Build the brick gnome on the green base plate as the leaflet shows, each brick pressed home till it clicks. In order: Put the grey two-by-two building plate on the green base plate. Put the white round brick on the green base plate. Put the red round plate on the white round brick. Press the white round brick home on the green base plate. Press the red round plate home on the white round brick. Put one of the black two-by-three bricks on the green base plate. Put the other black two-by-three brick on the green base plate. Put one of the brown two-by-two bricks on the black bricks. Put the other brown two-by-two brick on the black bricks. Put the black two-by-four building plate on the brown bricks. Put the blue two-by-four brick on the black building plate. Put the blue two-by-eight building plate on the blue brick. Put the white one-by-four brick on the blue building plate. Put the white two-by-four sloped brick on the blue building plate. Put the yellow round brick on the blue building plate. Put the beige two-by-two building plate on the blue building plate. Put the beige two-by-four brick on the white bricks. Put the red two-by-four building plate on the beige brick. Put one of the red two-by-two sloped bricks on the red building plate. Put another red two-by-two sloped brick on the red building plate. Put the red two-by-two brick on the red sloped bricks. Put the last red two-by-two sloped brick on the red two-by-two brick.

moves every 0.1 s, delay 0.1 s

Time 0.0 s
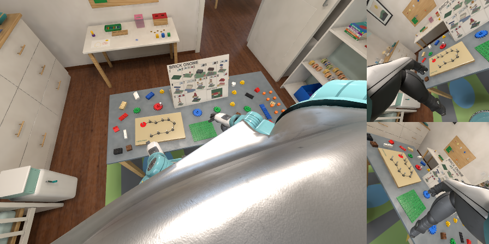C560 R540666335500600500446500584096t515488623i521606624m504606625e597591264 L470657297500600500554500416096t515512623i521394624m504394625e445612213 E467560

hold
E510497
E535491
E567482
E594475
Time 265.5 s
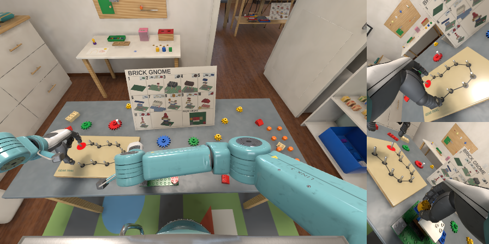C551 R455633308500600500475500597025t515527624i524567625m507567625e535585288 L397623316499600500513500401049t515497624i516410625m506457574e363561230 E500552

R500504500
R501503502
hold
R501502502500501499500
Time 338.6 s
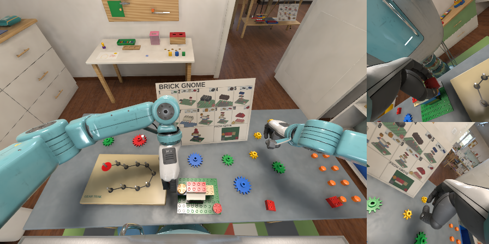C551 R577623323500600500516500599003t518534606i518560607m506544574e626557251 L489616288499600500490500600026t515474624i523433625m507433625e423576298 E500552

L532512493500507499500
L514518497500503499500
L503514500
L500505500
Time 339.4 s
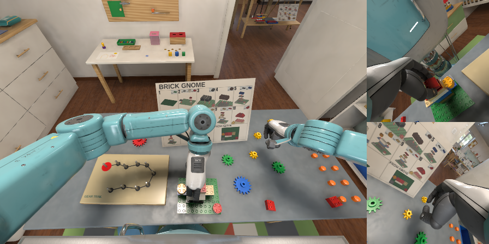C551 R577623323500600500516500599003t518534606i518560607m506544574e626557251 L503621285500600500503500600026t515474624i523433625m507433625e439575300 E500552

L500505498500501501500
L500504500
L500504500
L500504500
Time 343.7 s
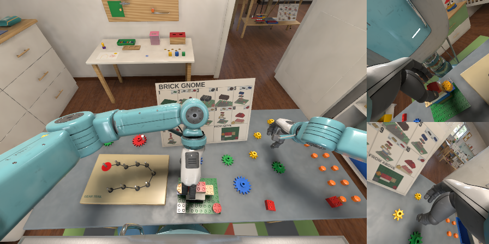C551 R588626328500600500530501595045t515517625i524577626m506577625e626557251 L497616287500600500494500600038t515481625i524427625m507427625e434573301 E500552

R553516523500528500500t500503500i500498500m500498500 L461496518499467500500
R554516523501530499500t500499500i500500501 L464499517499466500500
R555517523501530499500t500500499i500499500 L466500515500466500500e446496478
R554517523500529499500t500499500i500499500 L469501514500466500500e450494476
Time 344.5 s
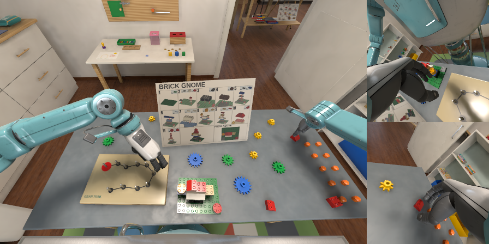C551 R632640346499600499587501549040t515519625i524574626m506574625e618567263 L469613301500600500413500550038t515480625i524427625m507427625e389570284 E500552

R513518506 L473501512500466500500
R505510502 L473501512500466500500
L473500512500466500500
L473500512500466500500
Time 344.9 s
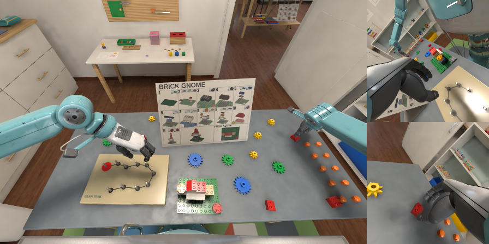C551 R638646348500600500589500545040t515519625i524574626m506574625e614570269 L458614306500600500400500501038t515480625i524427625m507427625e376566271 E500552

L473500512500465500500
L473500512500465500500
L473500512500466500500
L473500513500466500500
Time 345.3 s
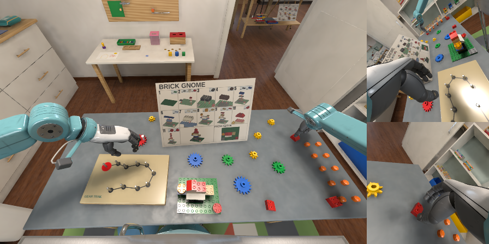C551 R637646348500600500589500545040t515519625i524574626m506574625e614570269 L446613311500600500412500453038t515480625i524427625m507427625e368560260 E500552

L472500514501465500500
L471501513500465500500
L470501513500465500500
L467501515500465500500
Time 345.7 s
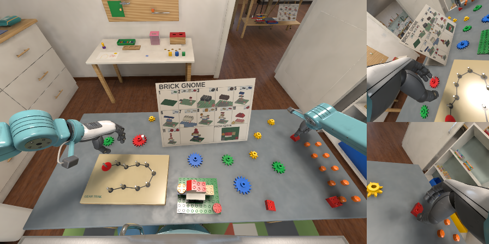C551 R637646348500600500589500545040t515519625i524574626m506574625e614570269 L434614317500600500446500416038t515480625i524427625m507427625e364556253 E500552

L466503516500465500500
L464510517500466501500
L468516515500469501500
L481522509500476500500
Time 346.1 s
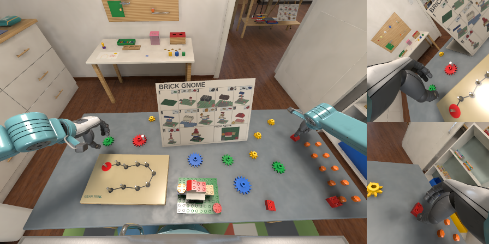C551 R637646348500600500589500545040t515519625i524574626m506574625e614570269 L420616324500600500493500400038t515480625i524427625m507427625e364556251 E500552

L494522503500484500500e505513507
L499514500500492500500
L500504500
hold
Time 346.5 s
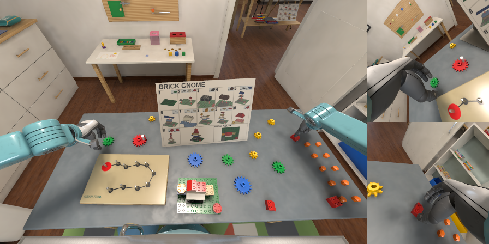C551 R637646348500600500589500545040t515519625i524574626m506574625e614570268 L416623326500600500513500401038t515480625i524427625m507427625e365560253 E500552

hold
R500510501
R499519501
R499522500
R500518500
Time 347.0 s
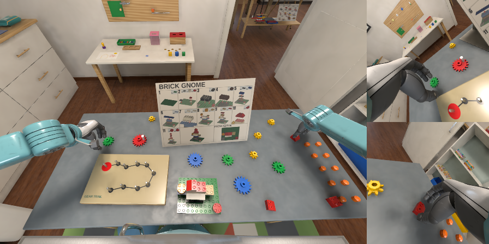C551 R637650349500600500589500545040t515519625i524574626m506574625e612572270 L417623326500600500513500401038t515480625i524427625m507427625e365560253 E500552

R500511500
hold
hold
Rt500504500i500497500m500497500
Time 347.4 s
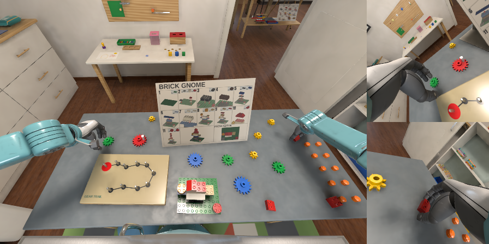C551 R637655349500600500589500545040t515519625i524574626m506574625e609575271 L417623325500600500513500401038t515480625i524427625m507427625e365560253 E500552

Rt500510500i500491500m500492500
Rt500514499i500487500m500488500
Rt500512500i500488500m500488500
Rt500505498i499498499m500499499
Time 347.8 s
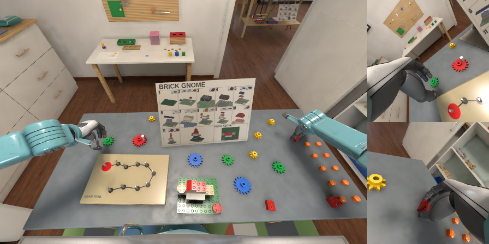C551 R637655349500600500589500545028t515525625i524567626m507567626e609575271 L417623326500600500513500401038t515480625i524427625m507427625e365560253 E500552

Rt501514496i499497498m499498497
Rt502521493i498494497m499495496
Rt502520494i499491497m499492497
Rt502519495i498488497m500489497
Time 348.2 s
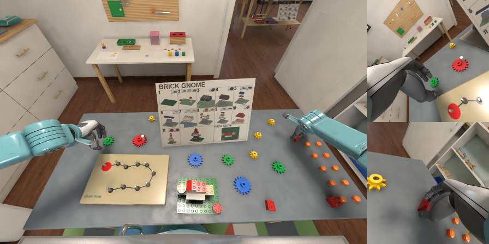C551 R637655349500600500589500545027t515527624i524568626m506569625e609575271 L417623325500600500513500401038t515480625i524427625m507427625e365560253 E500552

hold
hold
Rt502520494i499489497m499491496
hold
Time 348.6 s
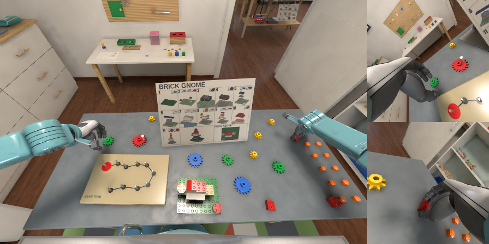C551 R637655349500600500589500545026t515526625i523567626m507568625e609575271 L417623325500600500513500401038t515480625i524427625m507427625e365560253 E500552

R500499500
R500491500
R500481500
R500470500
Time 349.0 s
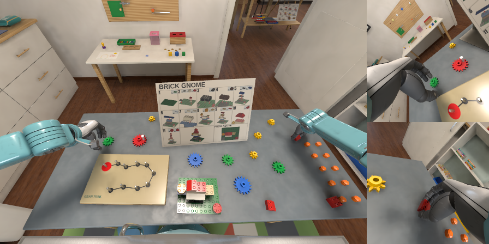C551 R637652349500600500589500545026t515526625i524567626m506568625e610574271 L417623325500600500513500401038t515480625i524427625m507427625e365560253 E500552

R500464500
R500468500
R500476500
R500487500
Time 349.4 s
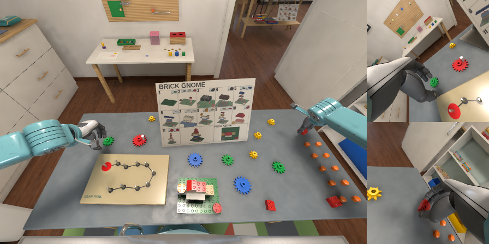C551 R637639349500600500589500545026t515526625i524567626m506568625e615568267 L417623326500600500513500401038t515480625i524427625m507427625e365560253 E500552

hold
hold
B499500500
B493498500
B482496500
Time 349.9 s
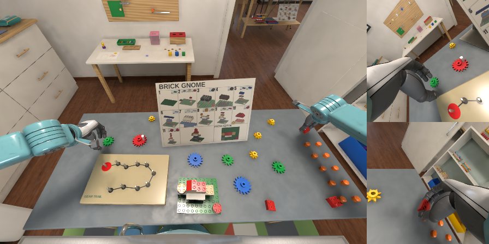C551 R637637349500600500589500545026t515526625i524567626m506568625e616567266 L417623325500600500513500401038t515480625i524427625m507427625e365560253 E500552

B469493500
B458491500
B450488501
B444487501
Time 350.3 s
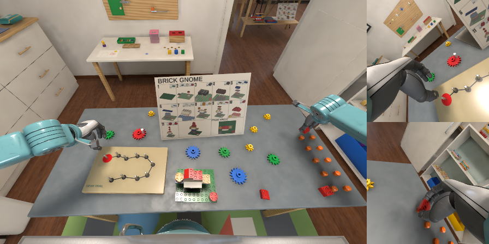C551 R637637349500600500589500545026t515526625i524567626m506568625e616567266 L417623325500600500513500401038t515480625i524427625m507427625e365560253 E500552

B440486501
B439486500
B442487500
B447488501
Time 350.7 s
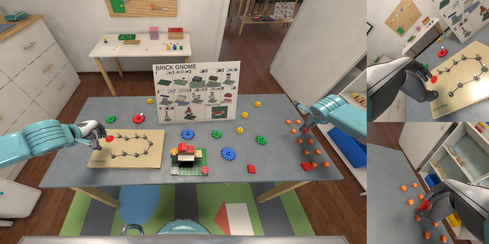C551 R637637349500600500589500545026t515526625i524567626m506568625e616567267 L417623326500600500513500401038t515480625i524427625m507427625e365560253 E500552

B455490501
B465492500
B477494500
B489497500
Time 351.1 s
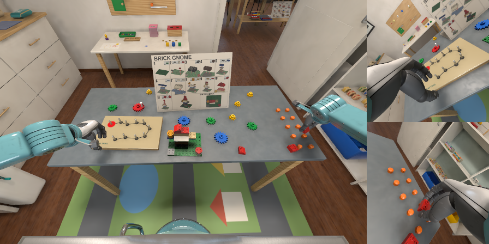C551 R637637349500600500589500545026t515526625i524567626m506568625e616567267 L417623326500600500513500401038t515480625i524427625m507427625e365560254 E500552

hold
hold
hold
hold
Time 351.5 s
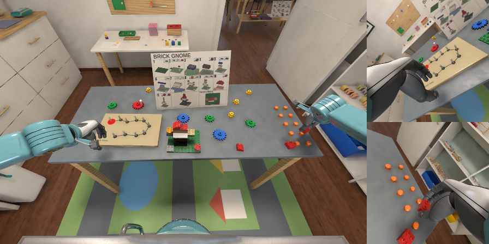C551 R637637349500600500589500545026t515526625i524567626m506568625e617567266 L417623325500600500513500401038t515480625i524427625m507427625e366560253 E500552

hold
hold
R478496499500498500500
R456492499500495500500
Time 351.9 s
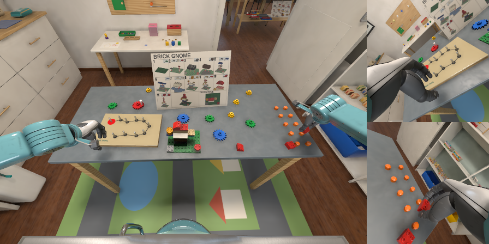C551 R637637349500600500589500545026t515526625i524567626m506568625e616567267 L417623325500600500513500401038t515480625i524427625m507427625e365560253 E500552

R447491498500493500500
R446491498500491500500
R444490498499489500500
R441490498499488500500e495501507
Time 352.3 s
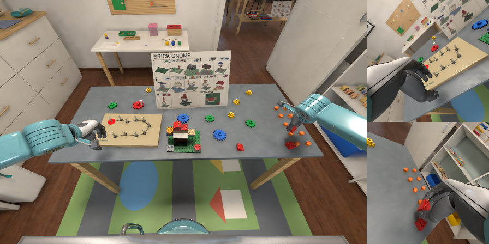C551 R617633348500600501584499554026t515526625i524567626m506568625e617568266 L417623326500600500513500401038t515480625i524427625m507427625e365560253 E500552

R440490499500486501500
R440490499500485501500
R440490498499484500500
R440489498499483500500m500492498
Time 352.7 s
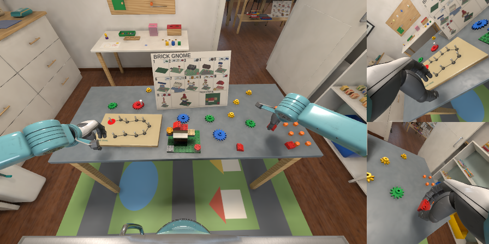C551 R592629348500600501572500569026t515526625i524567626m506568625e614569269 L417623326500600500513500401038t515480625i524427625m507427625e365560253 E500552

R440489498500483500500e485504517
R440490498500483501500e483503518
R439490498500483501500e480504519
R439490498499483500500
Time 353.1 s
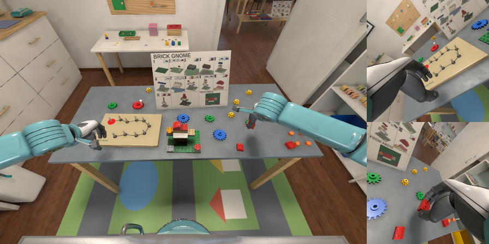C551 R566624347500600500553500585026t515527625i524567626m506568625e608571276 L417623325500600500513500401038t515480625i524427625m507427625e365560253 E500552

R439489498499483500500
R439489498500483501500
R438489498500484501500e468502522
R437490497500486500500e464500523
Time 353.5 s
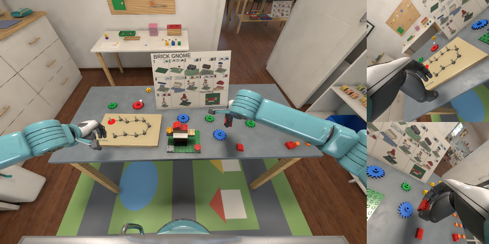C551 R540620347500600500530500595026t515527625i524567626m506568625e596574285 L417623326500600500513500401038t515480625i524427625m507427625e365560253 E500552

R437489498500487500500e460500522
R438491497500488501500e457500519
R441496497500490501500e457501515
R448503498500492500500e459502510
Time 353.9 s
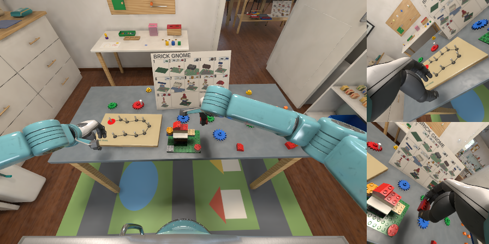C551 R514615346500600500511500599026t515527625i524567626m506568625e580574294 L417623325500600500513500401038t515480625i524427625m507427625e365560253 E500552

R467513499e473505503
R486519499
R498515499
R500506500
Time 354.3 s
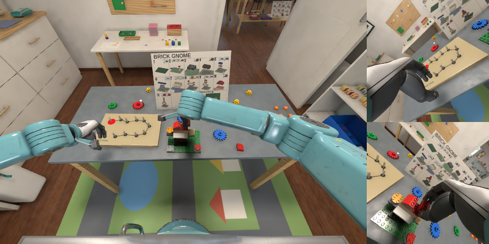C551 R499620346501600499504501600026t515527625i524567626m506568625e568576297 L417623326500600500513500401038t515480625i524427625m507427625e366560253 E500552

hold
hold
R496502500501501501500
R493504500501503501500
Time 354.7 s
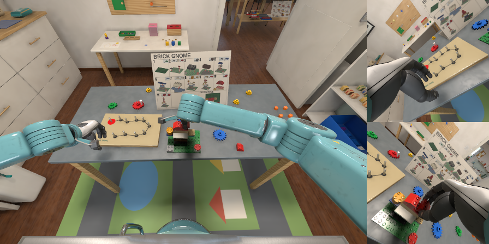C551 R499621346500600500504500600026t515527625i524567626m506568625e567576296 L417623326500600500513500401038t515480625i524427625m507427625e365560253 E500552

R494505499
R497504500
R500504500
R500504500
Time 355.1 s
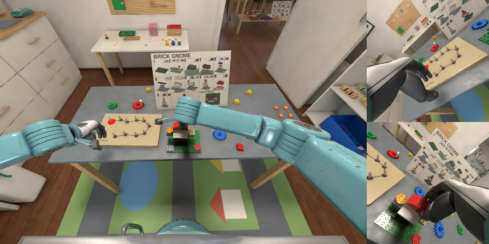C551 R497623346499600501507500600026t515526625i524567626m506568625e565578296 L417623326500600500513500401038t515480625i524427625m507427625e365560253 E500552

R501503501
R502502502
R502502501
R501502500
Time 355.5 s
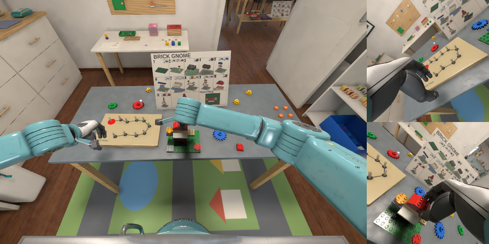C551 R497624346499600501506499600026t515526625i524567626m506568625e565578296 L417623326500600500513500401038t515480625i524427625m507427625e365560253 E500552

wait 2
R501504500t504528490i498484495m500487495
R501506500t504534487i497481494m500484494
R501509499
R502511499m499484494
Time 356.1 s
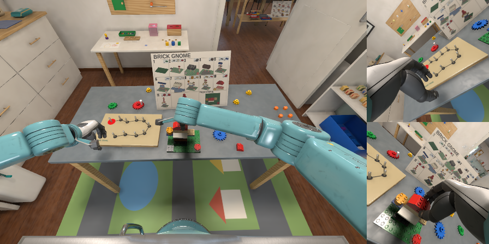C551 R497624346499600501506499600025t515527625i524567626m507568625e565578296 L417623326500600500513500401038t515480625i524427625m507427625e365560253 E500552

R502512499499500499500
R502513498
R502514498t504534486i498483494
R503515498
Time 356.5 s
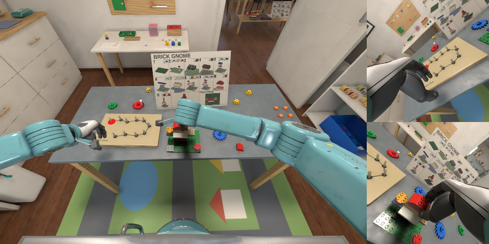C551 R497625346499600502506498600025t515527624i523567626m507567625e565579296 L417623326500600500513500401038t515480625i524427625m507427625e365561254 E500552

R503516498
hold
hold
R500501501499500500500t502518495i499491498m499492497
Rt500501500i500500501m500499500
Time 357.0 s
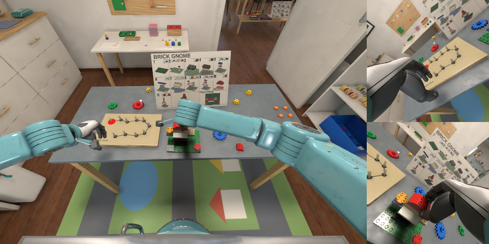C551 R497625346499600502506498600025t515527624i524567625m507567625e565579296 L417623326500600500513500401038t515480625i524427625m507427625e365561254 E500552

R500502501500500500500t500499500i500501500m500501500
R501502499t500499500i500502500m500502500
Rt500499500i500502500m500502500
R500499500t500501500i500500499m500499500
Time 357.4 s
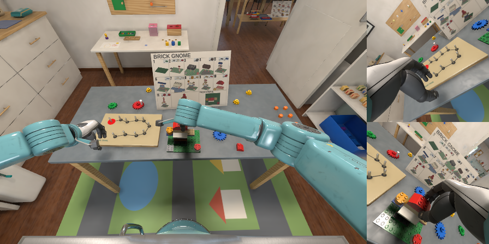C551 R497625346499600501506499600030t515524624i524569626m507570625e565579295 L417623326500600500513500401038t515480625i524427625m507427625e365560253 E500552

R500489500t500494500i500505500m500505500
R504479500t500495500
R522478499
R540484498500499500500m499501500
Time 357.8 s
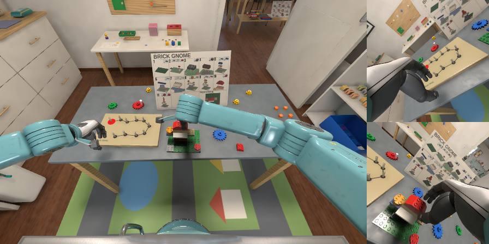C551 R498619346499600502506499600039t515520624i524574626m507574625e566578296 L417623326500600500513500401038t515480625i524427625m507427625e366560253 E500552

R555497497500498500500e552494488
R560507497499497500500e557494481
R562512497499496500500e556494475
R561512496499496500500e553492470
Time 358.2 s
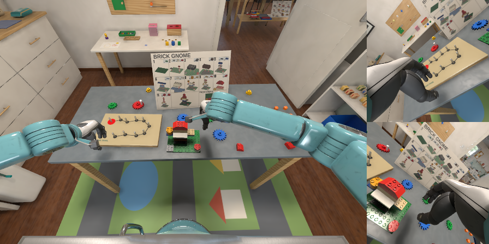C551 R521619344499600501503499600040t515519624i524574626m506575625e586575291 L417623325500600500513500401038t515480625i524427625m507427625e365560253 E500552

R562513496500496499500e549489468
R562513497500496499500
R562513496499495500500
R562513497499495500500
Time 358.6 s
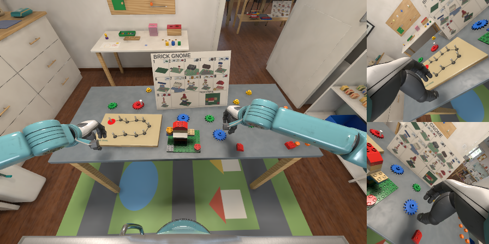C551 R547624342500600501497499600040t515519624i524574626m506575625e607571277 L417623326500600500513500401038t515480625i524427625m507427625e365560253 E500552

R562513497500496500500
R561513496500496500500
R562512497500496500500
R562513497499495500500
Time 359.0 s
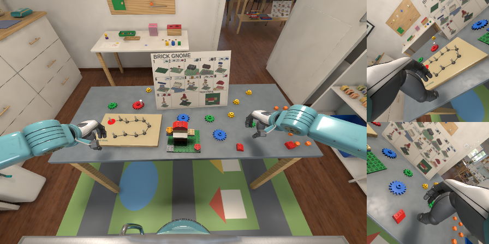C551 R573630340499600500490500599040t515519624i524574626m506575625e620564262 L417623326500600500513500401038t515480625i524427625m507427625e365560253 E500552

R562513497499496499500e513481482
R562513496500496499500
R562512497500496500500
R561513497500497500500
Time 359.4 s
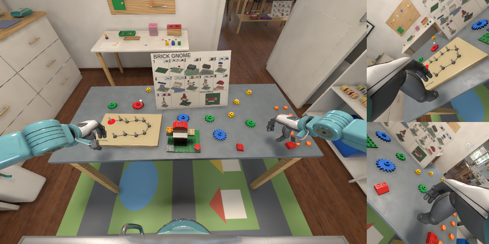C551 R600635338500600500483500599040t515519624i524574626m506575625e626556254 L417623325500600500513500401038t515480625i524427625m507427625e365560253 E500552

R557514497500497500500
R551516497
R535518498
R518519499500499499500
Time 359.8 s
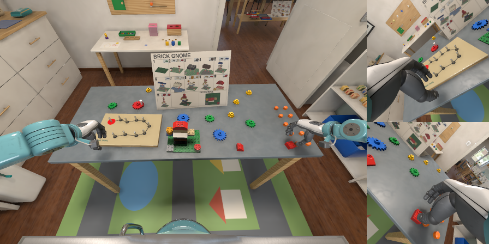C551 R623641337500600499481500598040t515519624i524574626m506575625e626556252 L417623325500600500513500401038t515480625i524427625m507427625e365560253 E500552

R507512499
R502504500
hold
hold
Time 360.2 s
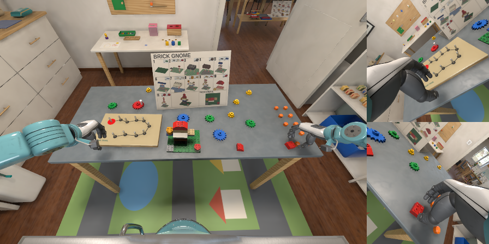C551 R626645337500600500480501598040t515519624i524574626m506575625e625560253 L417623325500600500513500401038t515480625i524427625m507427625e365560253 E500552

R499510500
R499519500500499500500
R500522500
R500518500
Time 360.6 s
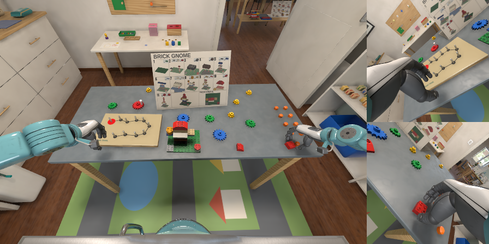C551 R626650337500600499479501598040t515519624i524574626m506575625e624562254 L417623325500600500513500401038t515480625i524427625m507427625e365560253 E500552

R500510500
hold
R500500501
Rt500504500i500496500m500497500
Rt500509500i500491500m500492500
